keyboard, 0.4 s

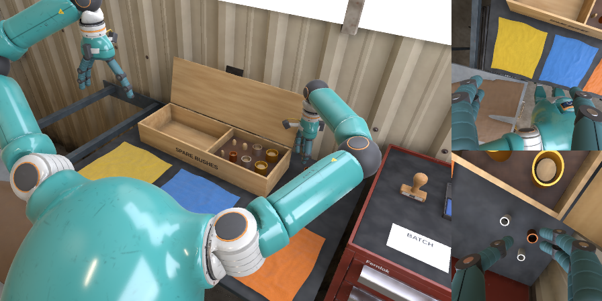R 274 682 849, 0 100 0, 3 0 100, 39, tips 0 -29 146, 12 27 147, -12 27 147. L -318 428 811, 0 100 0, 93 0 -35, 126, tips 0 75 145, 12 -74 147, -12 -74 147. Base. Camera 789, 1 62 78, 100 -2 0

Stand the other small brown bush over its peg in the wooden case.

R> d29 f37 w9 q1
